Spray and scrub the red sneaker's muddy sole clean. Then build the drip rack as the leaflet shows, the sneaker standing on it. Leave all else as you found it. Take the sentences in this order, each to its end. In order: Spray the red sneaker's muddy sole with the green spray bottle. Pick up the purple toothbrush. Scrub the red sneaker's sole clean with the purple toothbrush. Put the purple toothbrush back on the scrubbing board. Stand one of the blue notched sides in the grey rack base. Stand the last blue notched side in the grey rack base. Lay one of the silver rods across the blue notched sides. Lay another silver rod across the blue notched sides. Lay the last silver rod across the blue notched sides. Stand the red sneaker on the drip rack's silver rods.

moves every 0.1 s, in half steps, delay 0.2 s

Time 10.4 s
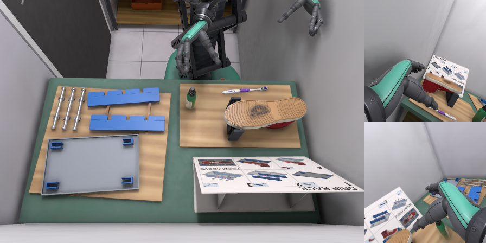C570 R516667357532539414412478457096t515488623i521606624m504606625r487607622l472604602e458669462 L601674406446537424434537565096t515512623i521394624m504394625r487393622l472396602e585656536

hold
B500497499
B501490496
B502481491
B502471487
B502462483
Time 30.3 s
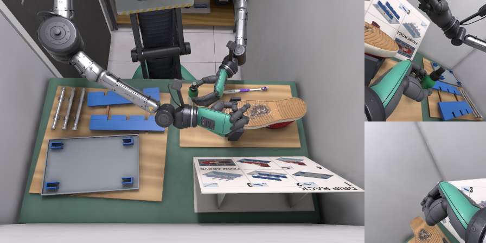C570 R544660317586522547552460424000t521544581i518548625m506544574r490540566l477538560e422639355 L512706351406527479479504598028t514477624i520435625m503434625r487435622l472438609e557685467

R500500500500500500500 L500512500
hold
L500502500
hold
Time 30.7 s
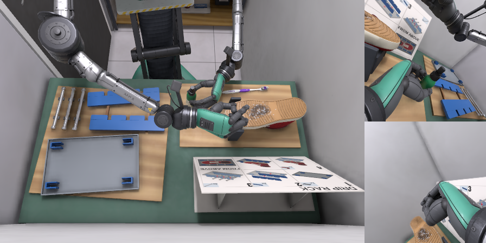C570 R544660317585521547552461424000t521544581i518548625m506544574r490540566l477538560e422639355 L512710351406527479479504598028t515477624i520435625m503434625r487435622l472438609e556686467

hold
Lt500482496i500510497m501506498r500502499
Lt499500500i500501500m500501500r500500501
Lt500501500i500499500m500499500r500499500l500499500
Lt500501500i500498500m500498500r500498500l500498500
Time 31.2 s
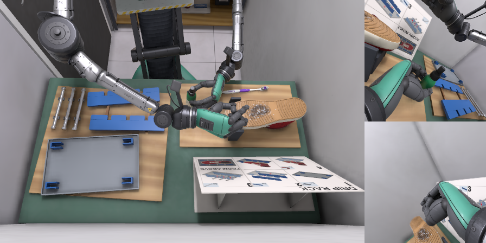C570 R544660317585521547552461424000t521544581i518548625m506544574r490540566l477538560e422639355 L512710351406527479479504598029t515478625i520434626m504433626r487435622l472438609e556686467

Lt500501500i500498500m500498500r500497499l500497500
Lt499502500i500498500m500497500r500497500l500496500
Lt499506500i500492500m500492500r500491500l500487500
Lt500509500i500487500m500488500r500488500l499482500
Lt500508500i500488500m500489500r500488500l500486500
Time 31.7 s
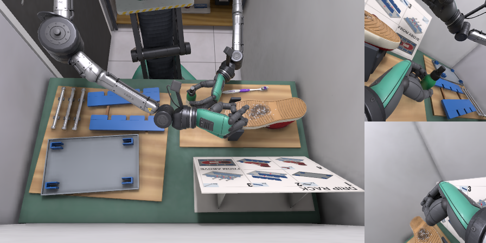C570 R544660317585521547552461424000t521544581i518548625m506544574r490540566l477538560e422639355 L512710351406527479479504598035t515481625i520431626m503430626r487431621l472434609e556686467

Lr500492500l501492500
Ll501495500
hold
hold
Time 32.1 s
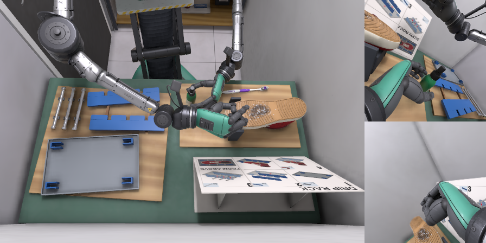C570 R544660317585521547552461424000t521544581i518548625m506544574r490540566l477538560e422639355 L512710351406527479479504598056t515489625i521418626m503418626r487418622l473417610e556686467

Lt500499500
hold
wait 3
L499494502
L499488502
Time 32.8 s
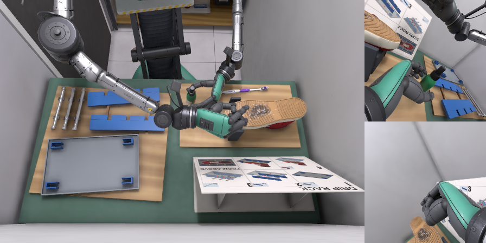C570 R544660317585521547552461424000t521544581i518548625m506544574r490540566l477538560e422639355 L512710351406527479479504598055t515489625i521418626m503418626r487417622l473415609e556686467

L502474501
L504458499
L504442499
L504432501
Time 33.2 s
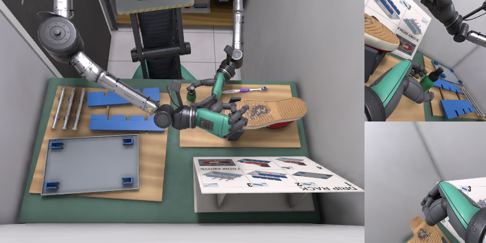C570 R544660317585521547552461424000t521544581i518548625m506544574r490540566l477538560e422639355 L512706351406527479479504598055t515489625i521418626m503418626r487417622l473415609e558684468

L504426501
L506426500
L504430499
L504436499
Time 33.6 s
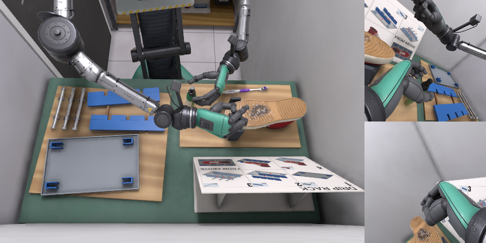C570 R544660317585521547552461424000t521544581i518548625m506544574r490540566l477538560e422639355 L513692351406527479479504598055t515489625i521418626m503418626r487417622l473415609e566680468

L502448501
L502466501
L502482501
L500492500
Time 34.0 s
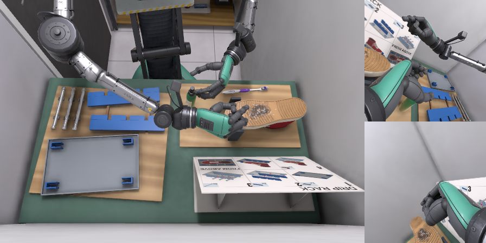C570 R544660317585521547552461424000t521544581i518548625m506544574r490540566l477538560e422639355 L513680351406527479480504598055t515489625i521418626m503418626r487417622l473415609e570678467

hold
hold
hold
Lt500501500i501498500
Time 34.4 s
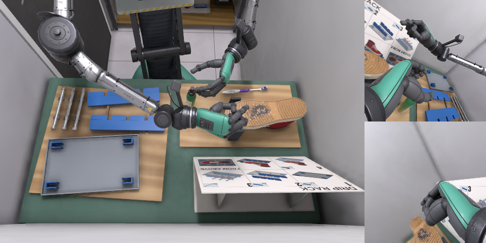C570 R544660317585521547552461424000t521544581i518548625m506544574r490540566l477538560e422639355 L513678351406527479480504598056t515489625i521418626m503418626r487417622l473415609e571677467

Lt500506501i501493501m501496500r500506499l500502500
Lt500514501i502486501m501488501r501526488l502518499
L500498500t500520499i502480499m502481500r502539468l506539485
Lt501518497i502486498m502480499r503535454l506543463
Li501491498r501517458l503527455
L500500500r501504475l501509468
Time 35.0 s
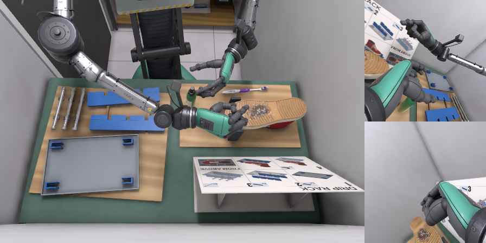C570 R544660317585521547552461424000t521544581i518548625m506544574r490540566l477538560e422639355 L513678351406527479480504598088t515505625i523400626m505403627r489451601l477444603e571677467

hold
hold
Lr500500499l501500498
hold
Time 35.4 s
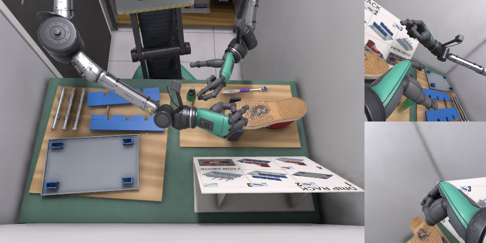C570 R544660317585521547552461424000t521544581i518548625m506544574r490540566l477538560e422639355 L513678351406527479480504598096t515512623i523396625m506394625r490460567l478462563e571677467

Ll501500498
R501496498498502499500 L504502501501500498500t500490502i500504501m500504500l500499498
R498486491492504498500 L515506506503500490500t500484502i500510501m500510500l500499498
R493474479485508496500 L527514514503500480500t499483501i500511500m500512500
R490460468477514492500 L540522521506502471500t499487500m500512500
R490450462472518490500 L549528526508502465500t500489500i501507499m500512500
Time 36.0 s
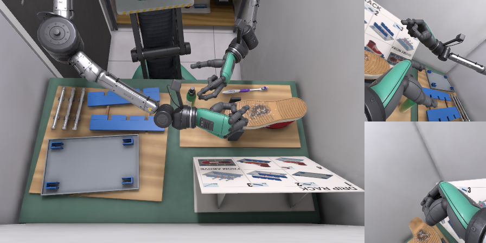C570 R544658316587522545550458425000t521544581i518548625m506544574r490540566l477538560e422639355 L516679352407531479480504598084t516501625i523404627m506400625r490460566l479461560e573675468

R488448459468518489500 L553530527506502462500t500487500i500511500m500512500
R487446457468518489500 L553532527507502460500t500491500i500512500m500512500
R487448457468518489500 L553532527507502460500i500512500m500512500
R488450459468518489500 L553532527509502461500t500497500i500511500m500511500
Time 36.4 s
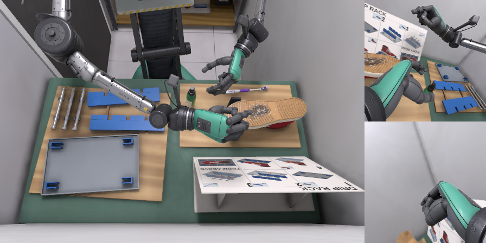C570 R542648307593524529538439430000t521544581i518548625m506544574r490540566l477538560e420641355 L526686357418555482482505598056t515486624i524415626m506415625r490460566l479461560e580666473

R487452463470518490500 L553534525509502461500i500505500m500505500
R483462472469518492500 L552534522507502460500t500497500i500504500m500504500
R473482493467516493500 L553538519507502460500t500497500i500502500
R463502513466516495500 L554542515507502460500t500499500i500501500m500501500
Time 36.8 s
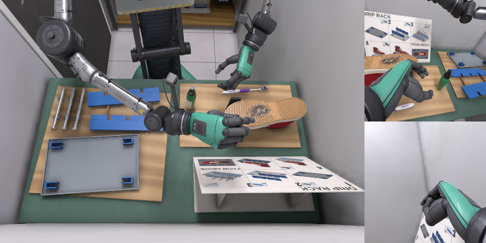C570 R539638298597522511525422442000t521544581i518548625m506544574r490540566l477538560e421644356 L538694363437576487484504599041t515482624i523426626m506426625r490460566l479461560e584659476

R456516523468516497500 L555546513509500461500t501493499i500505499m500504499r500500499l500500499
R455520529467516499500 L553546510509500461500t500498500i500501500m501500500r500499500
R454520531467514499500 L553548510509502461500t500494499i500503499m500503499r500500499
R454520531465514499500 L553548510507502460500t500501500i500498500m500498500r500500501
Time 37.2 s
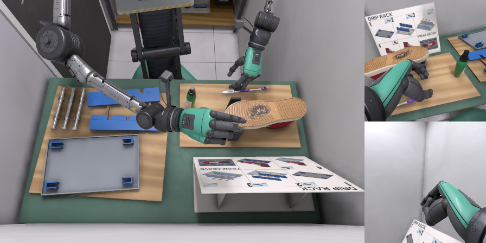C570 R531639300598521494517410460000t521544581i518548625m506544574r490540566l477538560e412654361 L550704366461592492486503599033t515478624i524430625m506429625r490460566l479461559e586656476

R455522529465514499500 L555548511507502460500l500500501
R459520528469514498500 L549544511508502463500m500498501
R467516524476510498500 L539536509506502469500
R477512517482506499500 L528524505504500478500
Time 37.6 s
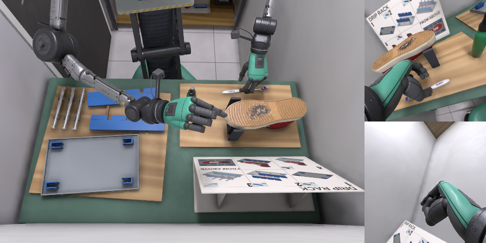C570 R520643306596517477513402484000t521544581i518548625m506544574r490540566l477538560e404663368 L564716368491600498488501599034t515477624i524429625m506428625r490460566l478461560e587656475

R490506508 L514512504l501500500
hold
R500500500500500500500 L500500500
R500500500
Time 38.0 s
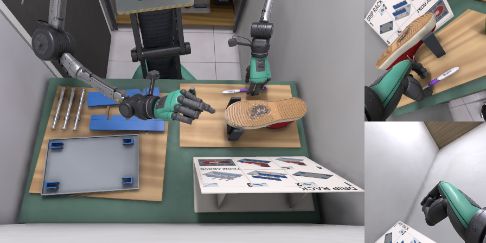C570 R517645308595514473513401492000t521544581i518548625m506544574r490540566l477538560e402665371 L568719369500600500488500599034t515478624i524428625m506428625r490460567l479461560e587657475

hold
Ri499501500
Rt499501510i499512503m500500506r500500502
Rt497488533i499527505m499508527r500497517l501498508
Rt495462543i499545503m498535546r498517545l500504532
Rt495449532i503549497m498559542r498549553l497532548
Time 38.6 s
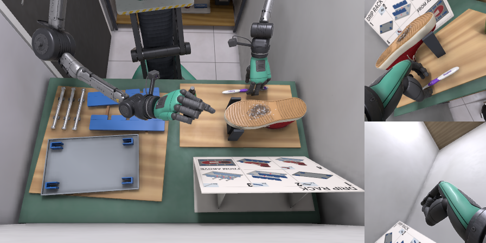C570 R517645308595514473513401492000t521544592i517557627m506543583r490539570l478538561e402665371 L568719369500600500488500599034t515478624i524428625m506428625r490460567l479461560e587657475

Rt497456513i504533496m499554524r498566537l493565534
Rt498475500i502517496r500546513l496557514
Rt499489498i502506498m500512500r500521500l497532497
Rr500510498l500511496
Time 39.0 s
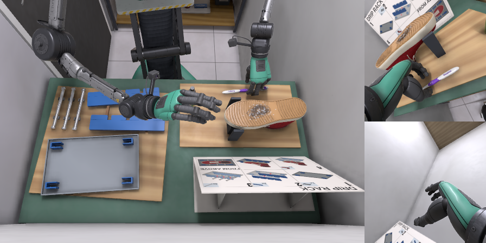C570 R517645308595514473513401492095t515492624i520604625m504602626r488597623l473591608e402665371 L568719369500600500488500599034t515478624i524428625m506428625r490460567l479461560e587657475

Rl499507496
L500500500
Rr500502500 L498504499
L496510499501502498500
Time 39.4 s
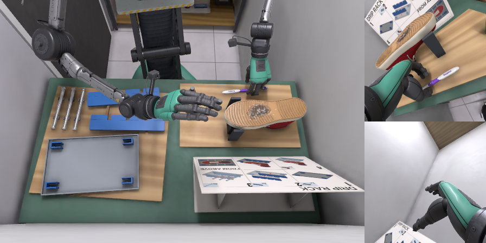C570 R517645308595514473513401492096t515488623i520602625m504606625r488606621l472603603e402665371 L568719369500600500488500599034t515478624i524428625m506428625r490460567l479461560e587657475

L494516498
L492520498501502498500
L492522498
L496522499
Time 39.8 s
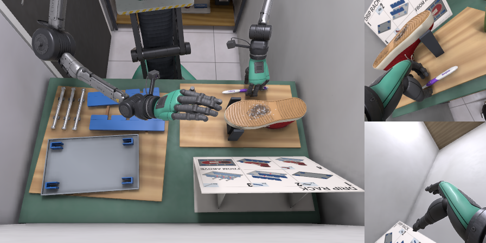C570 R517645308595514473513401492096t515488623i521602625m504606625r488607622l472604602e402665371 L567723369501600500489500599034t515478624i524428625m506428625r490460567l479461560e586659474

L500516500
L500510500
hold
L499506502i500499501
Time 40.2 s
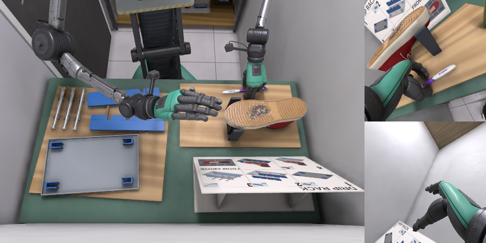C570 R517645308595514473513401492096t515488623i521602625m504606625r488607622l472604602e402665371 L566725368502600499490501599034t515478624i523429625m506429625r490460567l479461560e585661473

Lt500500501
Li501498501
Lt500499501i501500501m500502500
Lt500495500i500504500m500505500
Lt500494500i500505500
Lt500493500i500506500m500505500
